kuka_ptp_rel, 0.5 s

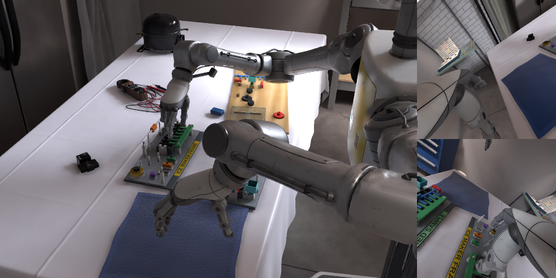R joints 38 48 -26 110 81 -78 -23, 614 -201 117, 1 3 -100, 30 95 3, 47, tips 12 7 134, 16 95 135, 6 47 80, -11 43 71. L joints 68 110 -62 131 -99 55 -131, 453 359 256, 0 0 -100, -100 0 0, 104, tips 9 10 133, 25 -112 135, 6 -113 135, -11 -113 131. Torso joints 659. Base. Camera 327 1006 875, 13 -83 -54, -99 -15 -1

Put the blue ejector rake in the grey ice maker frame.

R: PTP_REL {A1 -15.47, A2 13.02, A3 12.40, A4 5.25, A5 2.68, A6 4.83, A7 3.01}
R: GRIP(21.1)
R: SET_thumb({thumb_x 1.8, thumb_y 13.6, thumb_z 0.0})
R: SET_index({index_x 0.0, index_y -16.6, index_z 0.0})
L: PTP_REL {A1 -0.03, A2 -0.10, A3 -0.03, A4 -0.09, A5 -0.04, A6 -0.01, A7 -0.02}
